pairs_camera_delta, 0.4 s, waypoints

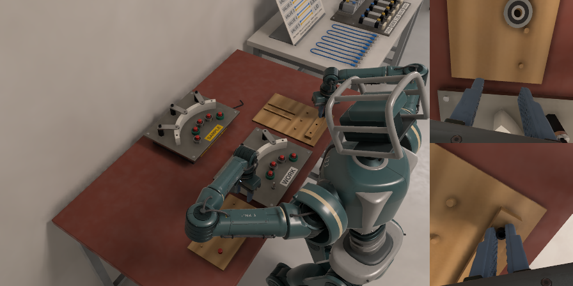R 476 -127 1741, 3 68 73, 99 -13 8, 12. L 104 186 1423, 3 68 73, -74 -48 48, 44. Base. Camera 1239, -3 -68 -74

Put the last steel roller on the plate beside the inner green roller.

R: position x=+0 y=+0 z=+0 rotation rx=+0.1 ry=+0.0 rz=+0.0 grip=-12 | L: position x=-60 y=+62 z=-29 rotation rx=-0.7 ry=-11.8 rz=-12.6 grip=+4 | base forward=+0 left=+0 turn_left=+0.0
